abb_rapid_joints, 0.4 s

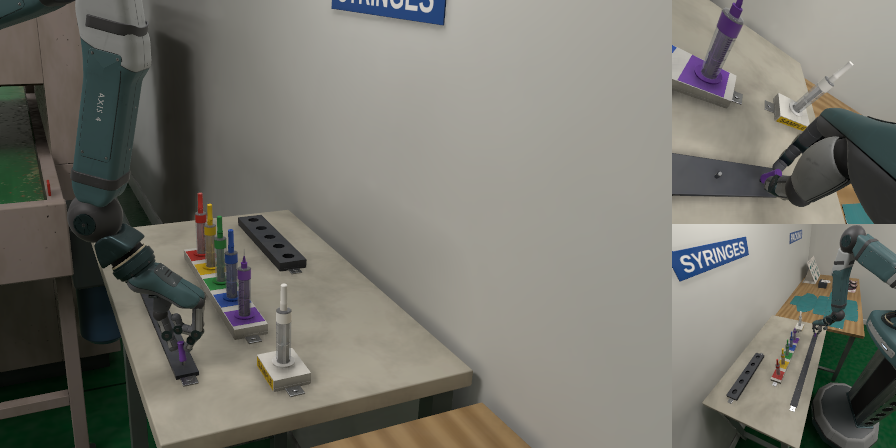R joints 49 58 134 -49 0, 326 -278 47, 0 0 -100, 66 -75 0, 1, tips 15 34 124, 16 56 125, 6 44 70. Torso joints 799. Base. Camera -145 -1120 597, 64 69 -34, 74 -67 3
MoveAbsJ [48.6,58.1,134.0,-49.3,0.2], vmax, fine, tool0;
g_MoveTo 0.8;
Set_thumb [15.1,34.0,124.4];
Set_index [16.0,55.9,125.5];
Set_middle [6.1,43.8,70.0];
Set_torso [798.5];
Set_base [0.0,0.0,0.0];

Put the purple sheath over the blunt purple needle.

MoveAbsJ [45.7,40.2,139.9,-35.5,-0.6], vmax, fine, tool0;
g_MoveTo 0.0;
Set_thumb [15.1,36.4,124.2];
Set_index [16.1,52.5,124.3];
Set_middle [6.0,43.7,69.6];
